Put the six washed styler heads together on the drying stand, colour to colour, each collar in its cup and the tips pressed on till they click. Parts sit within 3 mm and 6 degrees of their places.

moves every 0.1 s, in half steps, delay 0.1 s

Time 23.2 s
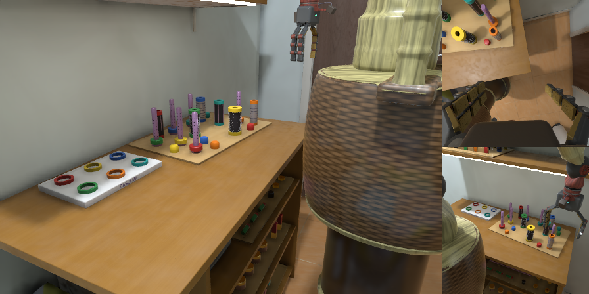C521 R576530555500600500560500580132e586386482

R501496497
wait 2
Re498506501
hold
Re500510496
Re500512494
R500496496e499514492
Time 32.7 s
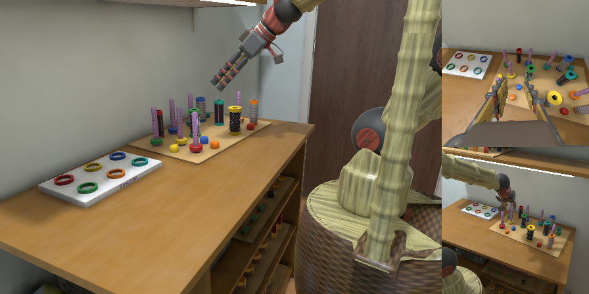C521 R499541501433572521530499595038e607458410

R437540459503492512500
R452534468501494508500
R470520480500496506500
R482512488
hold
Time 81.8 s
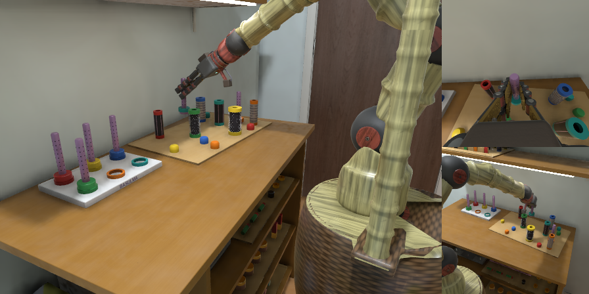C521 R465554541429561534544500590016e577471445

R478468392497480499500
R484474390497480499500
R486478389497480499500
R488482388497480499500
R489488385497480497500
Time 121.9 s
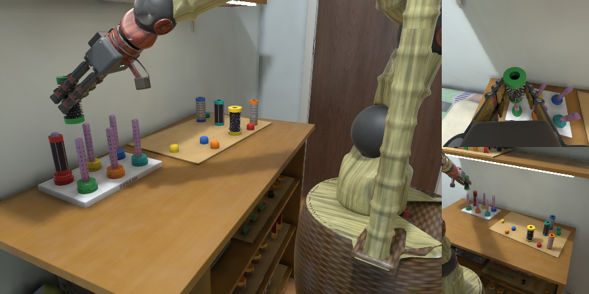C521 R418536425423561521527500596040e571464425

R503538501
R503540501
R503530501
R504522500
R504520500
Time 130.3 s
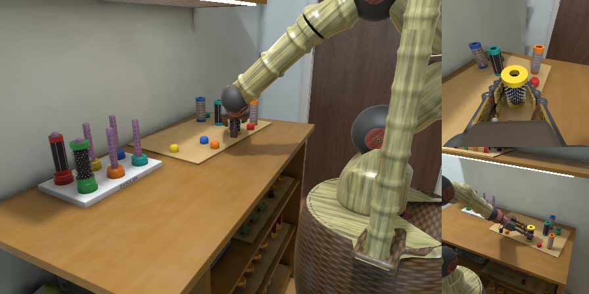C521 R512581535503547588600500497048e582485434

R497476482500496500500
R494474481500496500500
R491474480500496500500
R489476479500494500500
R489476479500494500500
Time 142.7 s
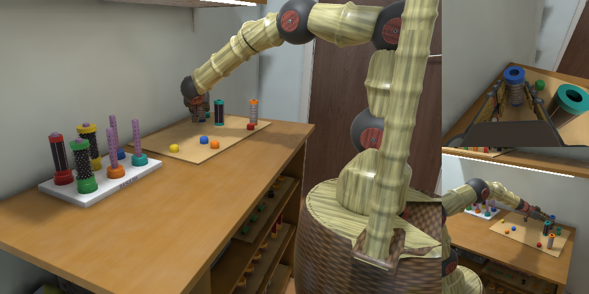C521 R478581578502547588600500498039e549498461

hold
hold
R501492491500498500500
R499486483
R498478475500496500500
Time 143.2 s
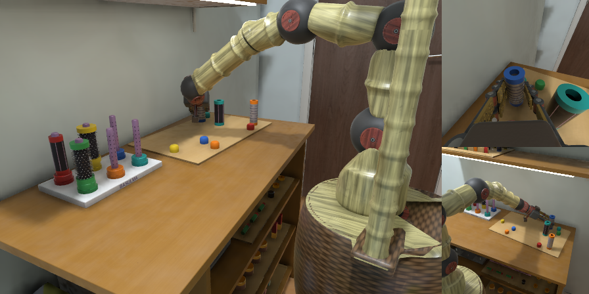C521 R477580577501547588600500499038e550498461

R495478474498496501500
R493478473498494501500
R493480473
R493478473500494500500
R493478473498494501500
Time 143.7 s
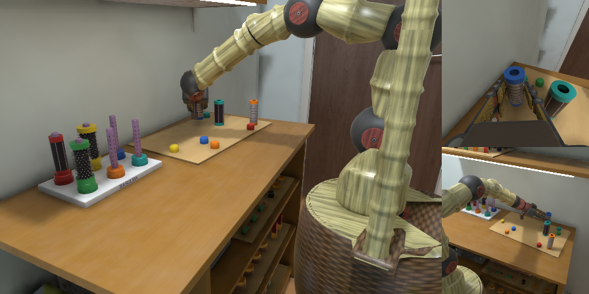C521 R476576570498548588600500503038e553494457

R491478473498494501500
R490476472498494501500
R486472461498492501500
R481460445498488501500
R473448427497482499500
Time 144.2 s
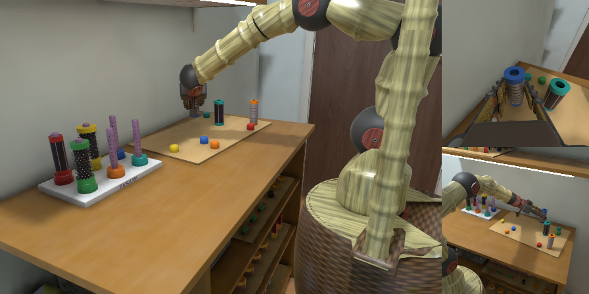C521 R472570562491549587600501509038e556490452

R466440414497476499500
R461438408497474499500
R461438408498474501500
R459438409500472500500
R459438409500470500500
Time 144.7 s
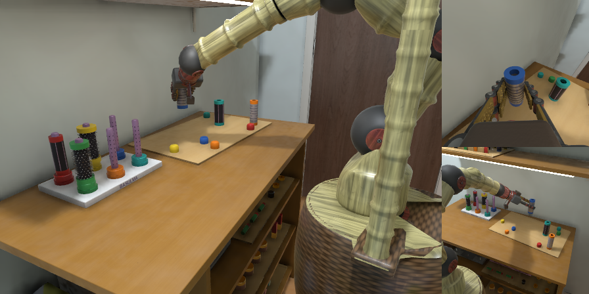C521 R463555539474549583595500530038e566481441

R459436409500468500500
R459434409501466502500
R457438408501466502500
R454442406503466501500
R447454405503468501500
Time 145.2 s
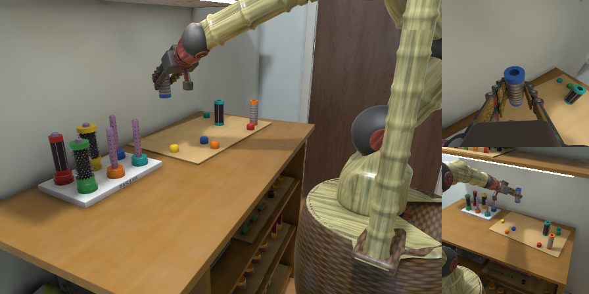C521 R452540515451548573583500556038e578475433

R442464403501468502500
R435478403501468502500
R432484405499468503500
R431492408498472501500
R433496413500474500500
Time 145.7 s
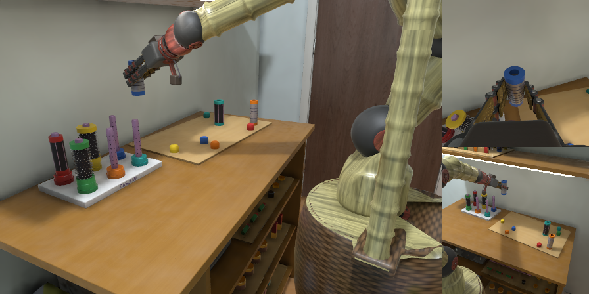C521 R436534491433547558566500575038e580472431

R440500425500478500500
R451500440498482501500
R466498460498488501500
R479498476501492502500
R491498489
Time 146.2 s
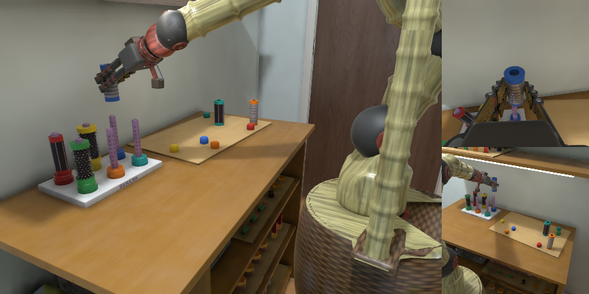C521 R423535475426547547554500584038e574472430

hold
hold
hold
R504504500
R505516502
R505530502
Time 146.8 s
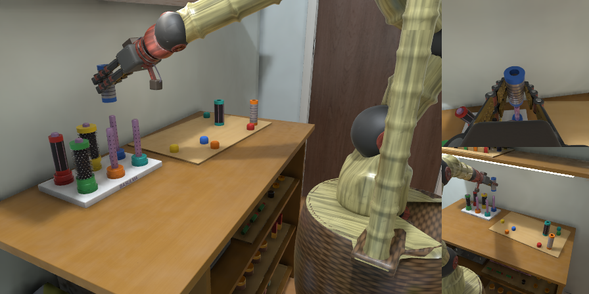C521 R422535474425547547553500585038e573473430

R503538501
R503536501
R504530500
R504522500
R502520499
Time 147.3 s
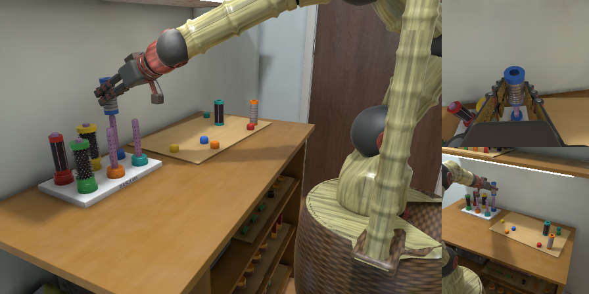C521 R422545474425547547553500585038e572478430

R502528499
R504542500
R504556500
R503564501
R503568501
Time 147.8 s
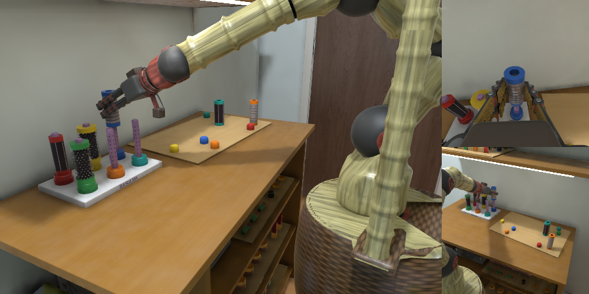C521 R422554474425547547553500585038e570484431

R504562500
R504550498
R504538498
R502526499
R504516500
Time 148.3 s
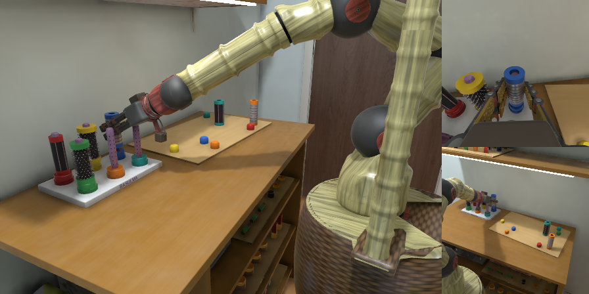C521 R422571474425547547553500585038e568495431

R504506500
hold
hold
hold
R503498501499500498516
hold
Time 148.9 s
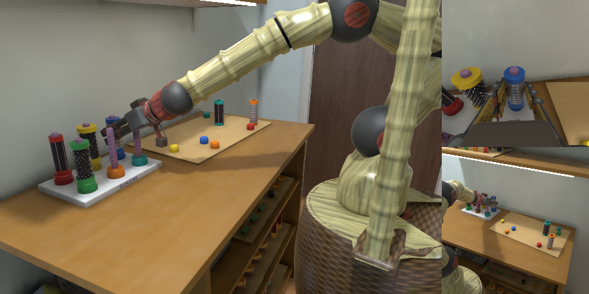C521 R422572474425547547553500585038e568496431

hold
hold
hold
hold
hold
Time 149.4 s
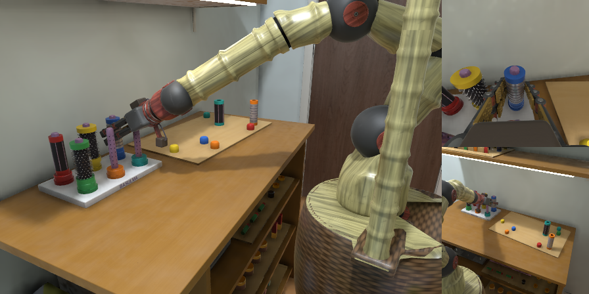C521 R422573474425547547553500585047e568495431

hold
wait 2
R511484495
R520470490501498502500
R532450482
R543442478500498500497
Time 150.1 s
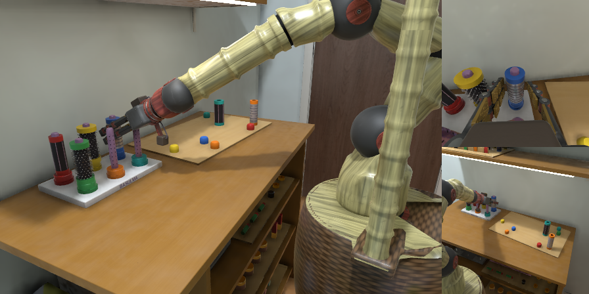C521 R423570473425547546552500585054e570494431

R549432477
R556426479500498500500
R565418479
R574412484
R580412494500504500500
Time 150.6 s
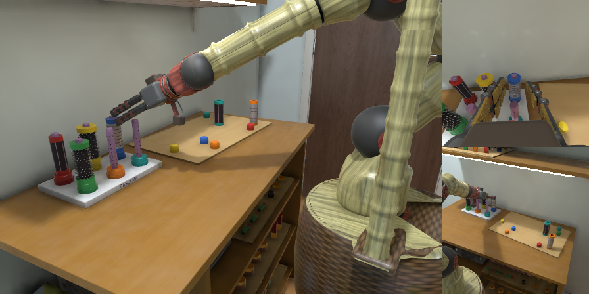C521 R436554468424546545551500586051e586484428

R586420509500508500500
R588436528500512500500
R589450547500516500500
R588468565499520498500
R589480578499524498500
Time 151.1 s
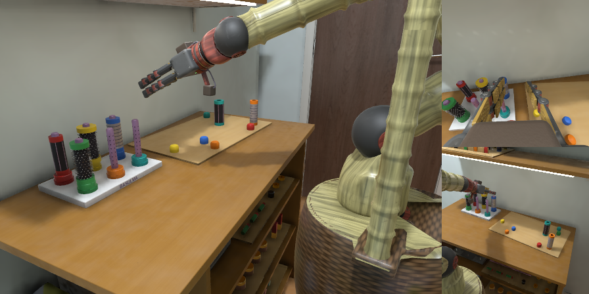C521 R457536471426545550556500583051e608476426

R591492583498526496500
R591498583497526497500
R591500583496528495500
R594504584496528495500
R591508583495530493500
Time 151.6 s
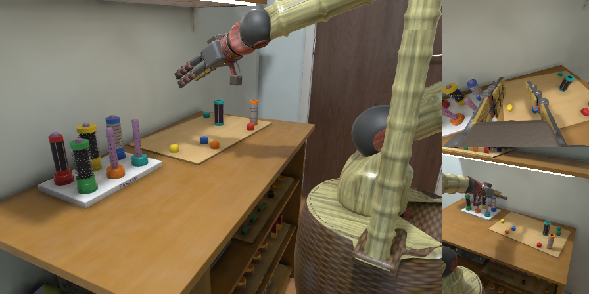C521 R482535493440549564573500568051e620475419

R591510583493530494500
R590514584494530496500
R588516586497530497500
R585524588497530497500
R580528588496528495500
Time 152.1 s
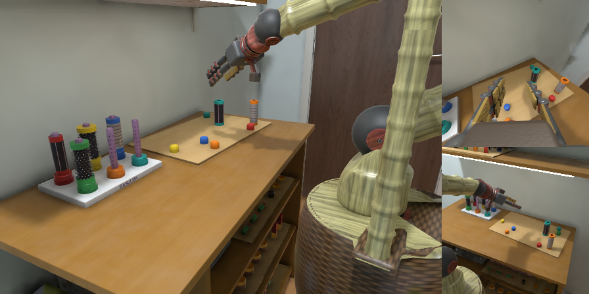C521 R502538512457553573586501551051e619475413

R577534589496528495500
R576534592497526497500
R574536593496526500500
R571536592495524498500
R563536593497524497500
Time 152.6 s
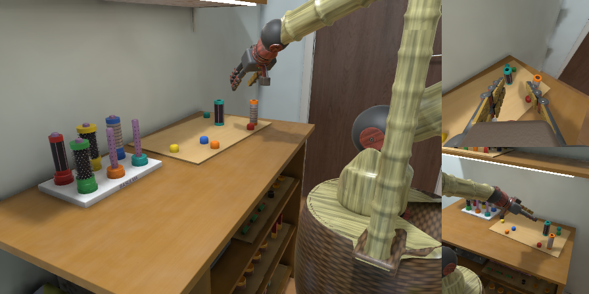C521 R520547535475557578595501531051e608473413

R554536592497520499500
R539534583497516499500
R528528571500512500500
R512520549500508500500
R506512530
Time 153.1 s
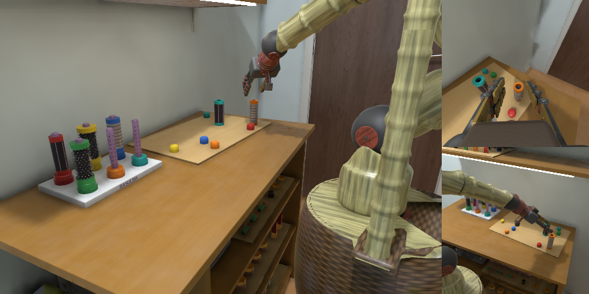C521 R531557556487560579599500516051e595474424

R502502514
hold
hold
hold
R503510501
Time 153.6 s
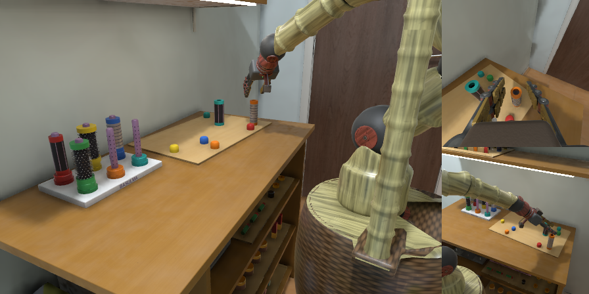C521 R532558560489560579599500514051e593475427

R503524501
R502546504
R500558506
R503568507
R503564507e485534521
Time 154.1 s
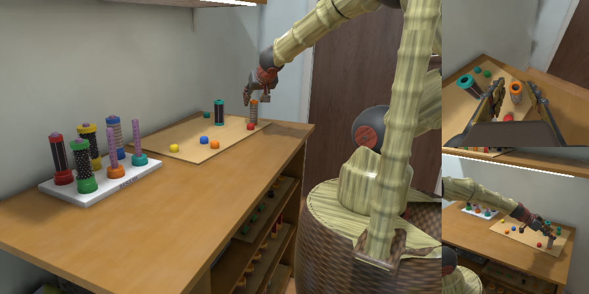C521 R532569562489561579599500514051e591479429

R502552504e487522521
R501538502500500500468e486510519
R500522500e489504515
R500510500e491498510
hold
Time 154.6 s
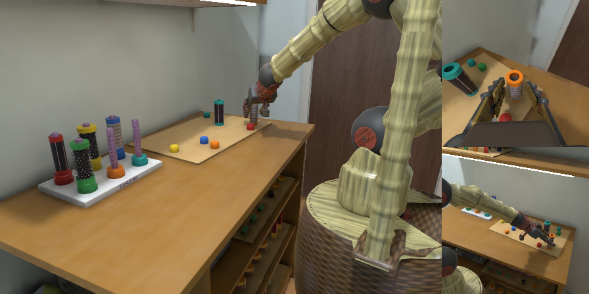C521 R532580563489560579599500514051e589484434

R502498499
hold
hold
hold
hold
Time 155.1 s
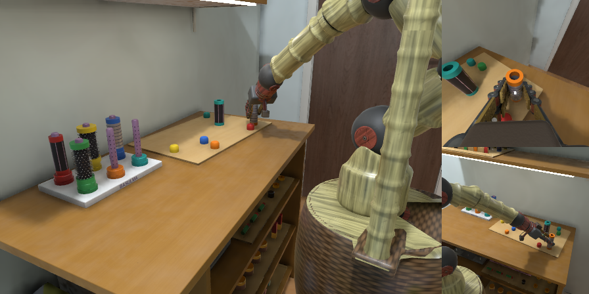C521 R532580563489561579599500514031e588484434

R502498499
hold
hold
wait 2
R501498497
hold
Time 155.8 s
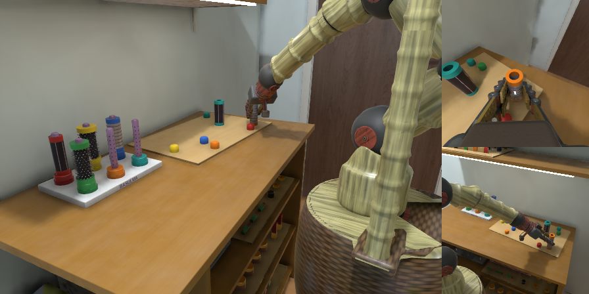C521 R532580563489560579599500514030e588484434

hold
hold
R502492499
R502484499
R501474497
R500468496
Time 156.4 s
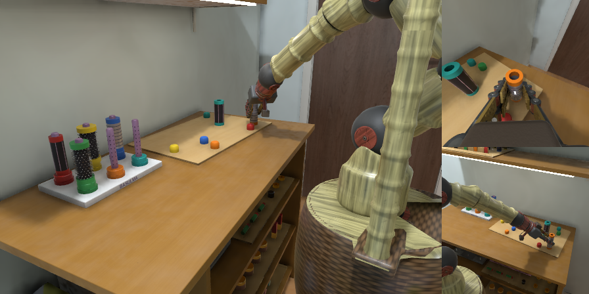C521 R532579563489560579599500514030e589484434

R500462494
R499462492502498499500
R495458489
R492448482503498501500
R483430466503494501500
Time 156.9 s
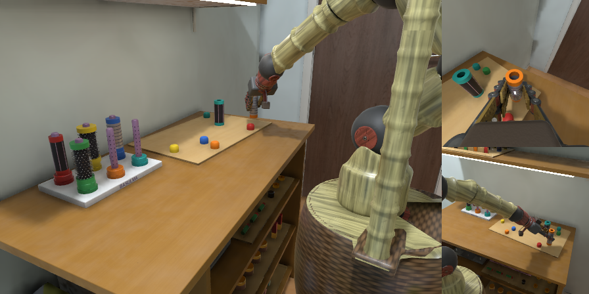C521 R531571561488560579599500515030e590479431

R475420445503490501500
R463422429503486501500
R454434417503484501500
R449448409503480501500
R445456406503478501500e552490465
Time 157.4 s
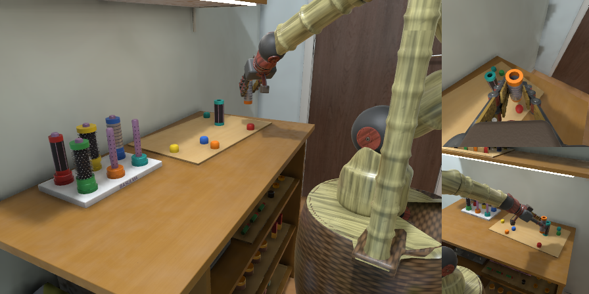C521 R523554546481557580597500524030e600472420

R444462404501476502500
R440466404499476503500
R438470405498474501500
R438472405497474499500
R438474405495474498500
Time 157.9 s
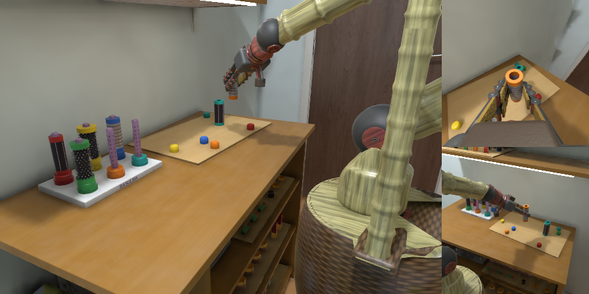C521 R509544522465556575591500542030e613471414

R434474404493472499500
R434476404493472499500
R434478404493470499500
R432478405495470498500
R430478406495470498500
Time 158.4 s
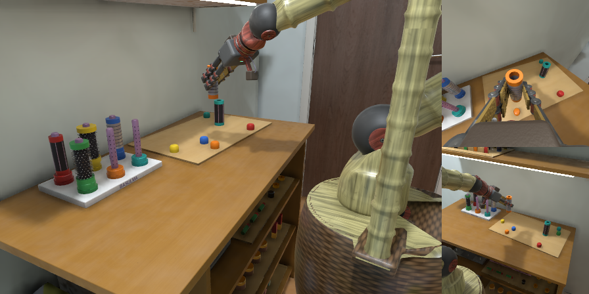C521 R492539498450559563579500562030e619467417

R428480407497472497500
R428482407497472497500
R425486410497474499500
R422486413496474502500
R418490418498474501500
